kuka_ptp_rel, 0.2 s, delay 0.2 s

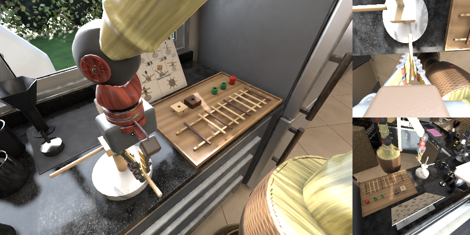R joints -47 -2 30 104 -2 49 44, 355 338 165, 1 -2 -100, 6 -100 2, 9. Torso joints 254. Camera 115 404 536, 61 -43 -67, -58 -81 -1

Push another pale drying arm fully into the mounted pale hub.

PTP_REL {A1 0.34, A2 0.63, A3 -0.20, A4 -0.77, A5 -0.01, A6 0.32, A7 -0.34}
GRIP(0.0)
